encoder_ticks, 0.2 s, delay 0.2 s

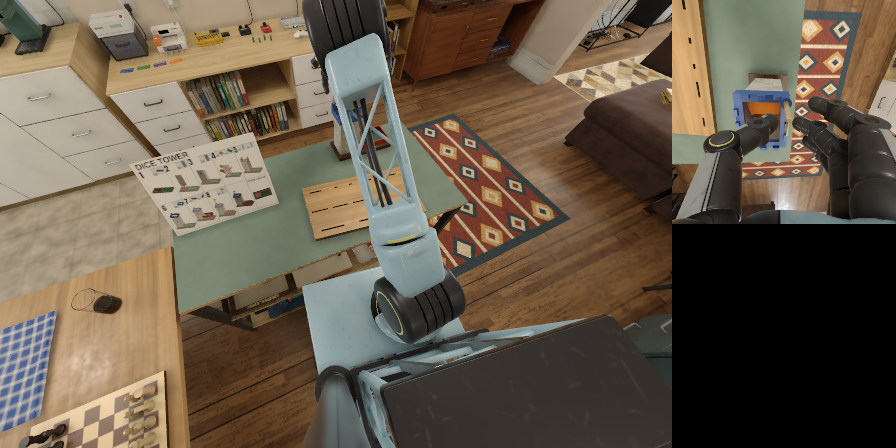R joints -11 46 -28 68 21 67 -24, 892 -53 284, 7 -1 -100, 99 13 7, 18, tips 0 -19 176, 30 40 178, 0 22 178, -30 39 178. Torso joints 510. Camera -3 187 844, 48 -12 -87, -25 -97 0
1921,2571,1735,2819,2291,2812,1780,18,0,-19,176,30,40,178,0,22,178,-30,39,178,510

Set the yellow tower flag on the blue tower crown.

1918,2535,1731,2809,2275,2854,1788,59,0,-43,175,30,41,178,0,42,178,-30,41,178,510
